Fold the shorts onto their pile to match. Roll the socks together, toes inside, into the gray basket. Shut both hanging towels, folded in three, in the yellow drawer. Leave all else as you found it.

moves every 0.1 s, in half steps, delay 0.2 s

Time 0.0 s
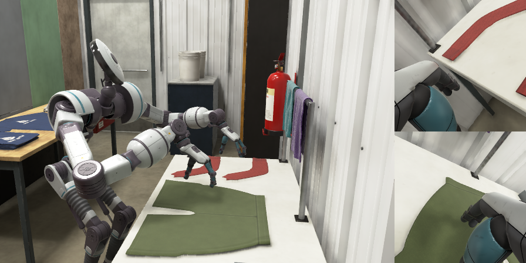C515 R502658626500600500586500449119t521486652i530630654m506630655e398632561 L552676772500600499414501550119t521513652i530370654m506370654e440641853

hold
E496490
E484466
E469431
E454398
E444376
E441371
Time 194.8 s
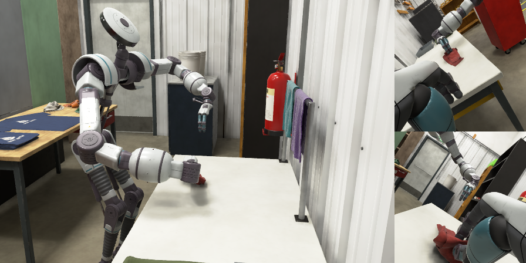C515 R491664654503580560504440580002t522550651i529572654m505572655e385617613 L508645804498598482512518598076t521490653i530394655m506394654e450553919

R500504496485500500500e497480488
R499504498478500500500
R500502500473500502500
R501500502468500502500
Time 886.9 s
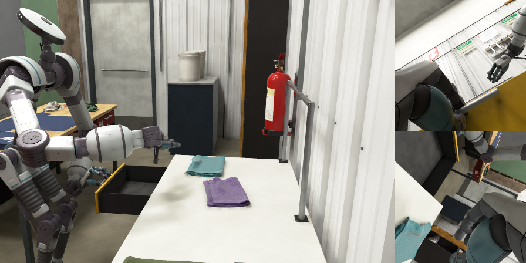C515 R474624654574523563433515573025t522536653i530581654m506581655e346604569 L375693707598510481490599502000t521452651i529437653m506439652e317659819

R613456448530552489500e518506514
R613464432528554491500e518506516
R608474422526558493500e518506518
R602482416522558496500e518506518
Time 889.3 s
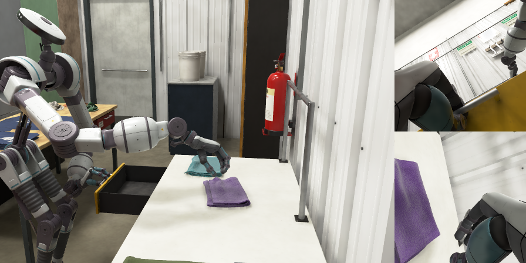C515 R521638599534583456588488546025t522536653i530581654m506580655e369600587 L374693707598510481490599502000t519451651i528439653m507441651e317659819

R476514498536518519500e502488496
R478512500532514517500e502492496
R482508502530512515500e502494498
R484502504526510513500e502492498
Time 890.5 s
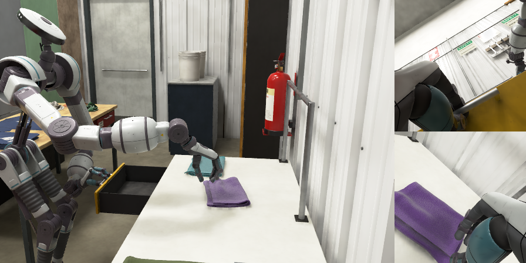C515 R510645600503600501598497519025t522536653i530581654m506580655e370596585 L375693707598510481490599501000t520451651i530439653m507441651e317659819

R500498500
hold
R500496500
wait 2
R498500500
hold
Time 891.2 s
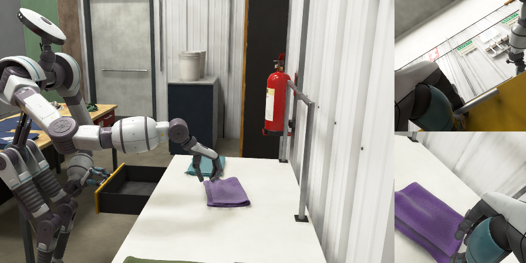C515 R510645600503600501598497519025t522536653i530581654m506580655e370596585 L375693707598510481490599502000t520452651i530439653m507441651e317659819

Lt504476490i499517492
Lt501490497i500507497m500502499
Lt499500500i499500500m500499500
Lt500501500i500499500
Li500499500m500499500
Lt500499499m500499500
Lt500500499i500498500m500497500
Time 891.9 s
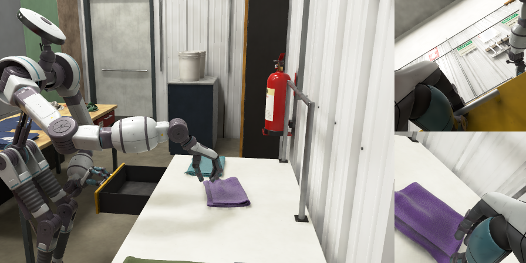C515 R510645600503600501598497519025t522536653i530581654m506580655e370596585 L374692707598510481490599502000t520455652i530438654m507440651e317659819

Lt500505500i500491500m500491501
Lt501511500i500484500m500484502
Lt501515501i500483501m499483502
Lt501513501i500486501m499485502
Lt501506501i500490501m499490501
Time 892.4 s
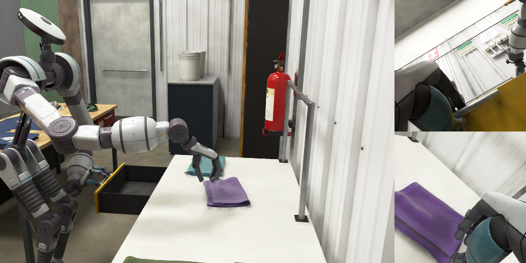C515 R510645600503600501598497519025t522536653i530581654m506580655e370596585 L374692707598510481490599502010t520460652i530429654m507431652e317659819

Lt500501501i500492501m499492502
Lt500498500i500498500m500493502
Li500501500m500493502
Lm500493502
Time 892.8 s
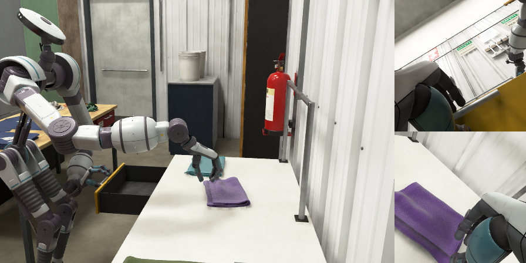C515 R510645600503600501598497519025t522536653i530581654m506580655e370596585 L374692707598510481490599502035t521472653i530414655m506418653e317659819

Lt500499500
Lm500494502
Lm500501500
Lm500504499
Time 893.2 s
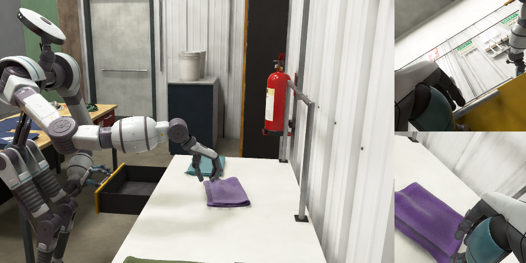C515 R510645600503600501598497519025t522536653i530581654m506580655e370596585 L374692707598510481490599502036t521470653i530414655m506411655e317659819

L498500502
L492498502
L482498502500500502500e500498504
L474498501e494498506
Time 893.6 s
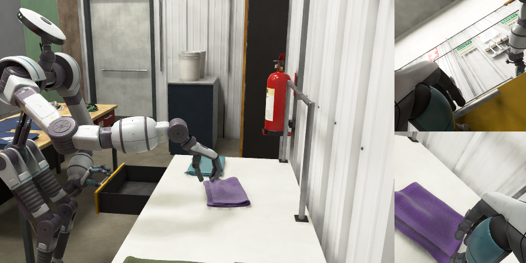C515 R510645600503600501598497519025t522536653i530581654m506580655e370596585 L374692707598510481490599502034t521469653i530414655m506414654e317659820

L470498503500500502500e488498508
L470498503500500502500
L472496503500500504500
L480496502502500504500
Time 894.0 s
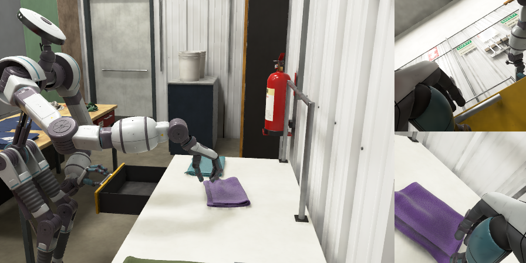C515 R510645600503600501598497519025t522536653i530581654m506580655e370596585 L369692708597512481488599502034t521469653i530414655m506414654e315658821

L490494502502500504500
L498486500502500506500
L502478500502500510500
L504468500502500514500
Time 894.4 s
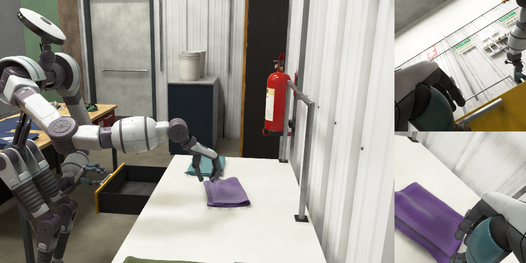C515 R510645600503600501598497519025t522536653i530581654m506580655e370596585 L365691708597515481485599503034t521469653i530414655m506414654e313658822

L506462500502500516500
L506454498504500518500
L508448498504500520500
L508444498504502522500e505480530
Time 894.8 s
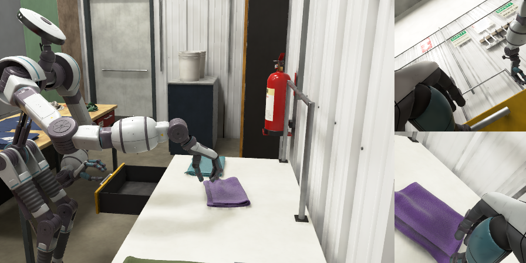C515 R510645600503600501598497519025t522536653i530581654m506580655e370596585 L366685708595525481475597504034t521469653i530415655m506414654e312655827

L510446500504502522500
L508462500504500514500
L504482500
L500496500500500500500
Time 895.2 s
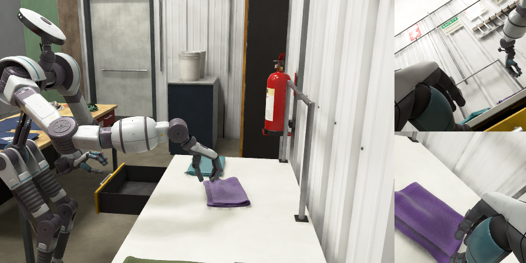C515 R510645600503600501598497519025t522536653i530581654m506580655e370596585 L368674708590540482461592508034t521469653i530415655m506414654e313652833

L500500500
hold
Rt500497500i500503500m500503500 L502494500500500502500t500504500i500497500m500497500
Rt500493500i500507500m500507500 L508474498502500512500t500507500i500493500m500493500
Rt500490500i500509500m500510500 L512458498504500518500t500510500i500490500m500490500
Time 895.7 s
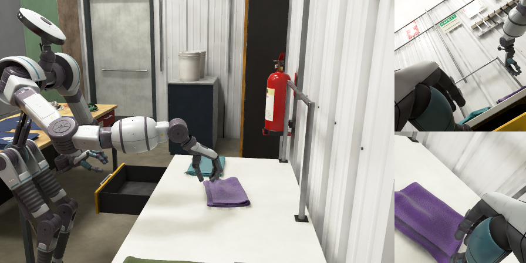C515 R510645600503600501598497519025t522536653i530581654m506580655e370596585 L368673708590541482460591508034t521469653i530415655m506414654e312651833

Rt500489500i500510500m500511500 L512452498504500520500t500510500i500489500m500489500
Rt500489500i500511500m500511500 L516456496504500520500t500511500i500490500m500489500e510494506
Rt500489500i500511500m500510500 L526458493504500520500t500511500i500490500m500490500e518498500
Rt500489500i500511500m500510500 L538458489504500520500t500510500i500491500m500491500e524502492
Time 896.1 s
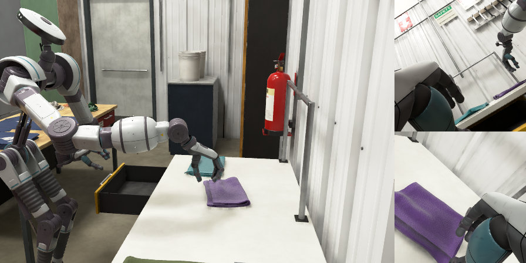C515 R510645600503600501598497519045t521526653i530590654m506591655e370596585 L370667708585550483451586510054t521479653i530404655m506404654e312650835

Rt500489500i500511500m500510500 L548460485504500520500e528506485
Ri500507500 L558458481504500518500e539510475
Rm500504500 L569460475504498518500e549514465
L577460472504498518500e557516455
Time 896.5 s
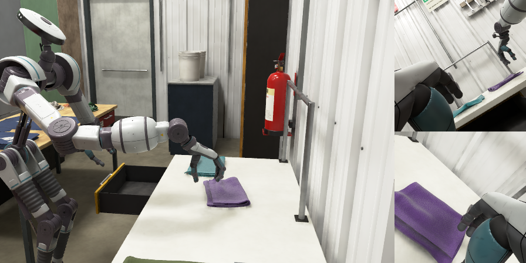C515 R510645600503600501598497519072t521512653i530605654m506604655e370596585 L376659706577562485439578512078t521491653i530393655m506392654e317650834

L585458468504498520500e567516447
L589462466504500520500e573514443
L593464464504500518500e579510440
L595468464504498518500e581504438
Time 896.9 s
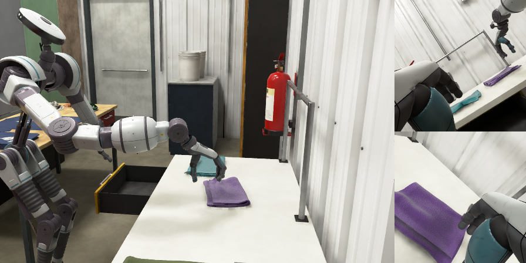C515 R510645600503600501598497519079t521508653i530608654m506608655e370596585 L391652700568573488429569513080t521492653i530392655m506392654e328653825

L597470464502498518500e583498434
L599474462502498518500e581494436
R500502500 L597482464504498518500e575490438
R502500500 L593484464504498516500e569486439
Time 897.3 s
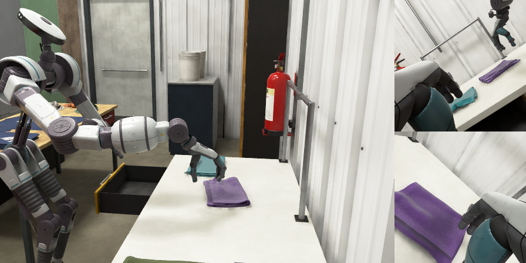C515 R510644600503600501598497519080t521508653i530608654m506608655e370596585 L410645693557581490420558514080t521492653i530392655m506392654e344654812

L589490464502498516500e563484443
R500506502 L587496464502498516500e559484443
R502504500 L591500462502498516500e559482441
R502506500 L595500460502498516500e559478439
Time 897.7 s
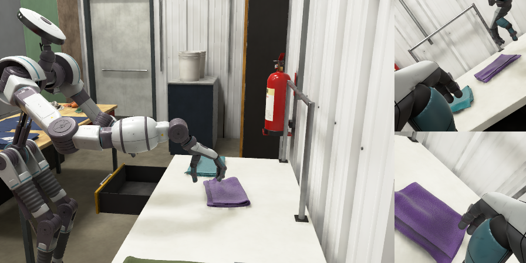C515 R510645600503600501598497519080t521508653i530608654m506608655e370596585 L428643685547588493413547514080t521492653i530392655m506392654e359652799

R502508500 L599502456502498518500e559476435
R502508500 L601502454502498516500e557470431
R502512500 L601504452502498516500e555468431
R502512502 L601504452502498516500e553464429
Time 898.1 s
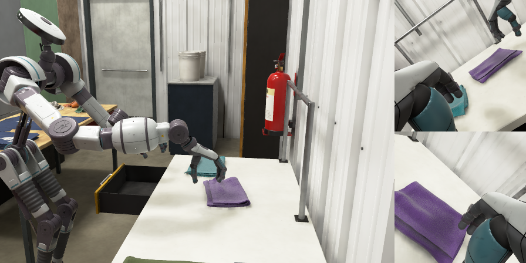C515 R510646601503600501598497519080t521508653i530608654m506608655e370596586 L447643677536593495408536514080t521492653i530392655m506392654e371647786

R502512502 L601506454502498516500e551460429
R502512502 L599508454502498514500e549458431
R504512500498500502500 L597508456500498512500e545456431
R504516502 L591508458500498512500e541454433
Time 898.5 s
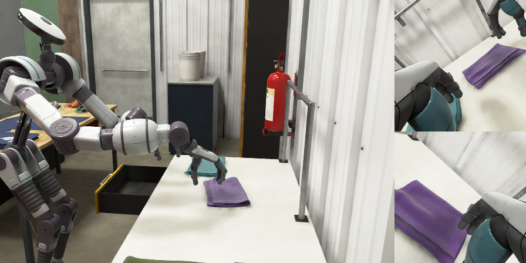C515 R511648601503600501598497519080t521508653i530608654m506608655e370597587 L466644667524597497404524513080t521492653i530392655m506392654e383640771

R504512502 L587508462500498512500
R502516502 L581510466502498510500
R504516502 L573512469502498508500
R504516502 L565512473500498506500
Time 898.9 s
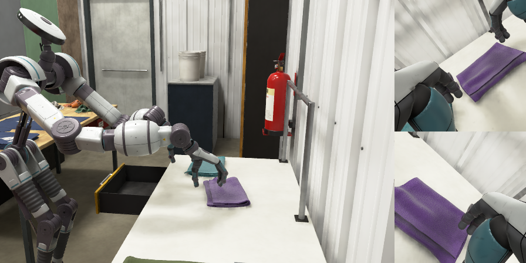C515 R512651601502600500598498519080t521508653i530608654m506608655e372597588 L484645658513599498402513512080t521492653i530392655m506392654e392630757

R504516502500502502500 L558512481500498506500
R504518502 L550516485500498504500e521460466
R504514504 L544520487502498504500e524456478
R504516502 L540526489500498504500e526454485
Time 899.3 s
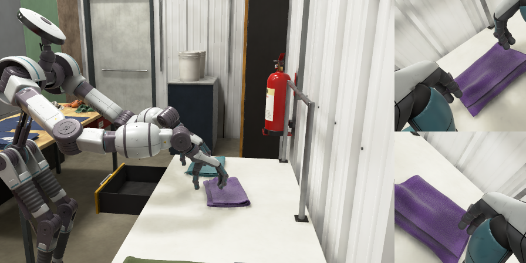C515 R512654601502600500598498519080t521508653i530608654m506608655e372598590 L497647653506600499401506511080t521492653i530392655m506392654e397621745

R504518502 L536532491500498504500e524454486
R506516502 L534534491500498502500e520456484
R504516502500500502500 L530538493500498502500e516460482
R502518502 L526542495500498502500e512466480
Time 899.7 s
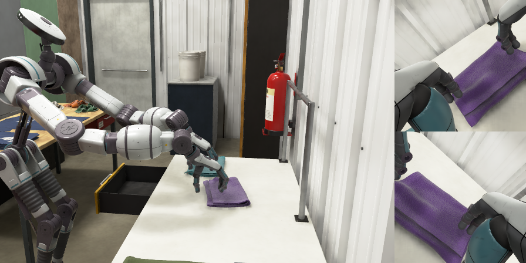C515 R513658602501600500598499518080t521508653i530608654m506608655e374599592 L505651649502600500401502510080t521492653i530392655m506392654e402611740

R504514502 L524540496e510470480
R504512504 L516534496500500502500e506478484
R502508502 L510520500e504488494
Le502498500
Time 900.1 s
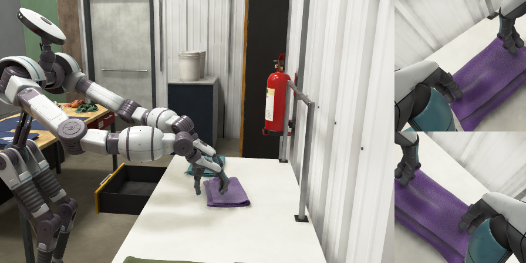C515 R514661602500600500598500518080t521508653i530608654m506608655e375600594 L511659648500600500400500509080t521492653i530392655m506392654e405603736

hold
hold
hold
hold
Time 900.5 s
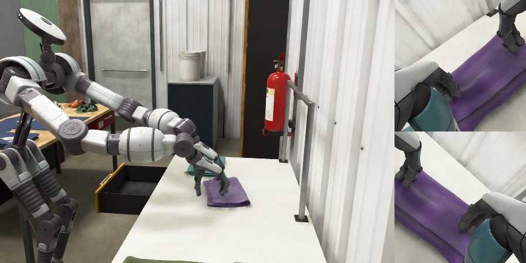C515 R514662603500600500598500518080t521508653i530608654m506608655e375600595 L512662648500600500400500509080t521492653i530392655m506392654e406601735

R500502500
R500504500
hold
hold
hold
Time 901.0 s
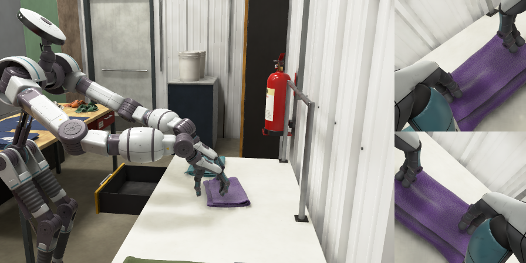C515 R514662603500600500598500518080t521508653i530608654m506608655e375600595 L512662648500600500400500509080t521492653i530392655m506392654e405601735

R500502498 L498502500
R500504498 L498506500e502494504
R498508500 L498510500e504492506
R498510502 L498510500e506492506
R496516500 L494516500e504496506
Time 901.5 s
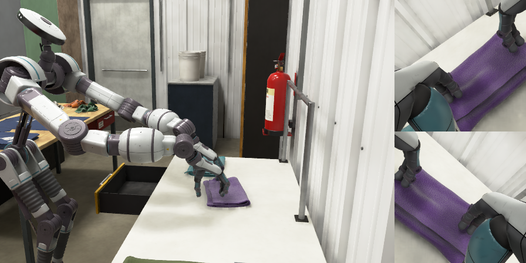C515 R514663602500600500598500518080t521508653i530608654m506608655e375600595 L512663648500600500400500509080t521492653i530392655m506392654e406601735

R496514500 L494516500e502496506
R496514500 L496514498e502496504
R496514500 L494516498e502498504
R498516500 L494516500e502498504
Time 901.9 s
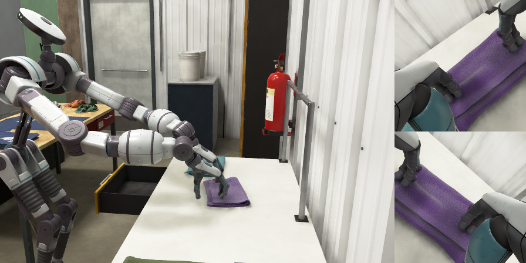C515 R513666603500600500598500518080t521508653i530608654m506608655e375601595 L511665648500600500400500509080t521492653i530392655m506392654e406600736

R500510500 L496510500e502494506
R498508500 L496510500e502492504
R496510500 L498510500m500501500e504494502
L498508500e502496502
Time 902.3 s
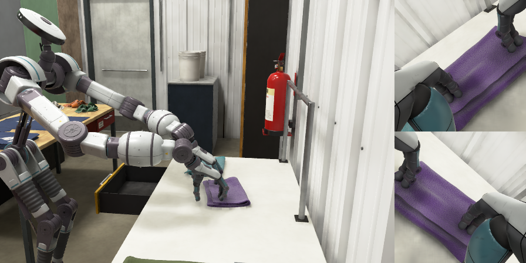C515 R513668603501600500598499518080t521508653i530608654m506608655e375602595 L510668648500600500400500509081t521492653i530391655m506391654e407599737

L498508500i500501500
Lm500502501
Li500502500
Lm500503501
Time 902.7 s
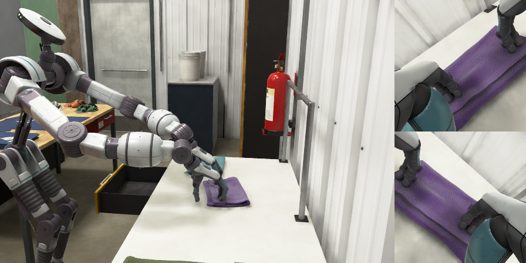C515 R512669603501600500598499518080t521508653i530608654m506609655e374603595 L510668648501600500400501509081t521493653i530391655m506390654e408598738

hold
Li500502500
L498506500m501503500
R500504498 L498504500e504490502
Ri500499501 Le506484504
R498504500 L496504502m500502500
R494504502 L492504502
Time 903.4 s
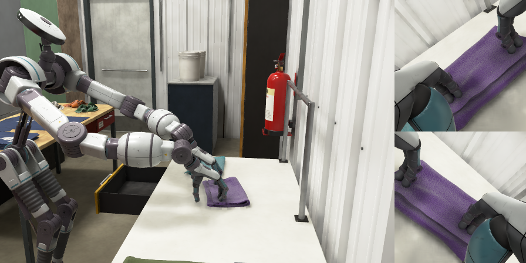C515 R512669603501600500598499518080t521508653i530609654m506609655e374603595 L510668648501600500400501509080t521493653i530392654m506392655e408598738

R488504502m500499500 L488504504
R484504502 L486504504
R482504502 L484504504
R480504502i501498499 L482504504
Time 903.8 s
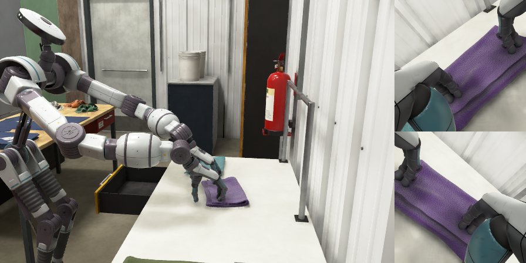C515 R511669603501600500598499518081t521508653i530609655m506609655e373604594 L508668648501600500400501509080t521493653i530392654m506392655e409597740

R480504504 L482504506
R482504504500498502500m500498500 L484506504
R486504502i500499500 L488504504m500501499
hold
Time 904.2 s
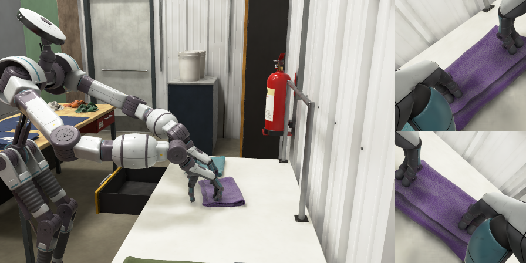C515 R507669604501600500598499518080t521508653i530608654m506609654e369606590 L505668649501600500400501509080t521493653i530392654m506392655e409598744

R498504500
L500506500
hold
Lm500500501
R494504502 L494504502i501500500
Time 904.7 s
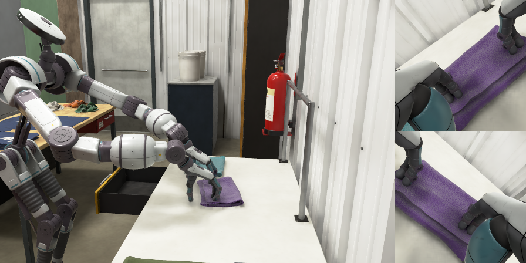C515 R506669604501600500598499519080t521508653i530608654m506608654e367606589 L503668649500600500400500509079t521493653i530392654m506392654e409599745

R488504502 L490504502
R482504504500502502500 L486504504
R480504504m500499500 L482504504500502502500e502500520
R476506506500502502500i500499501 L478504506
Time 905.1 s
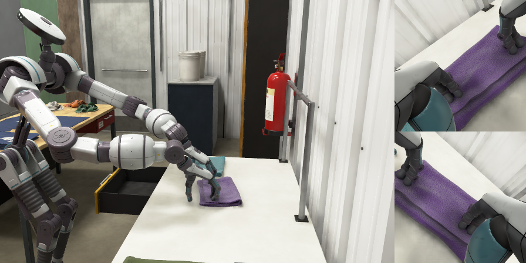C515 R504669604501600500598499519080t521508653i530608654m506608654e366607588 L502668649501600500400501509080t521493653i530392654m506391654e409599746

R474504505500502502500 L478504508500502502500i500500501
R470506507500504502500e474502475 L474506507500504502500
R468504505 L474504507i499501500
R466504507500502502500 L472504509500504502500m499501500
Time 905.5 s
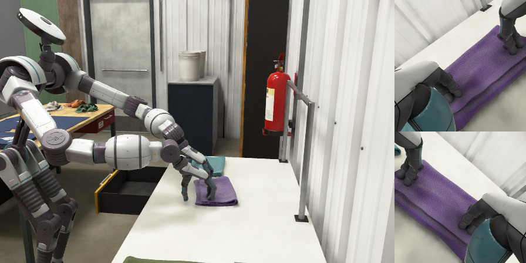C515 R499669605501600500599499517080t521508653i530609655m506608654e361608584 L498668650501600500401501511081t521493653i530391655m506391654e410600751

R464506507500504502500 L470504509
R464506509 L470504509500504502500
R462504509502504502500i500498499 L470504509m500502500
R462504509 L468504509502504504500
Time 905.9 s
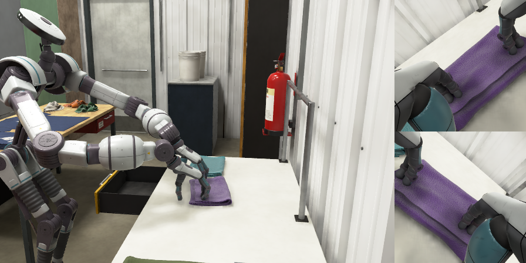C515 R493669607501600499599499514080t521508653i530608655m506608654e355609579 L492668652501600499401501513081t521493653i530392655m505391654e409602757

R460506511500504504500 L466504509502504504500e499502526
R462504509500504502500i500499500 L468504511500504502500e499502528
R462504511500504502500 L468504511500504502500
R462504509 L468506511
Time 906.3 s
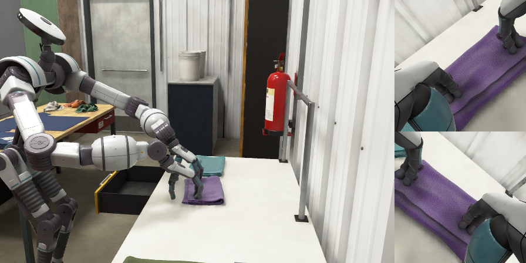C515 R485669609501600499599499511080t521508653i530608654m506608654e349610575 L486668654501600500401501516080t521493653i529392655m505392654e409603762

R464504511502502504500 L470504509500504502500m501501500
R466506509502504502500 L472504509
R468504509500504502500 L472504509500504502500
R470506509 L474504509i501501500
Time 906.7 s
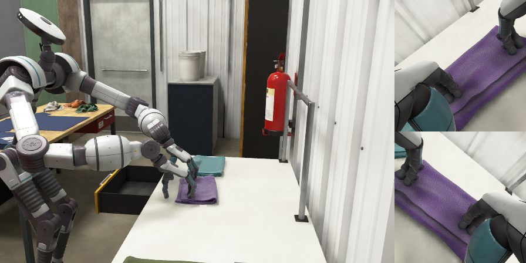C515 R478669611501600500600499509080t521508653i530608654m506608654e343610571 L480668656501600500402501519080t521493653i529392655m506392654e408604768

R474504509500502502500i500499501 L476504508
R476504508 L480504508502502502500
R478504508m500500501 L484504506i500501500e500496512
L490504504
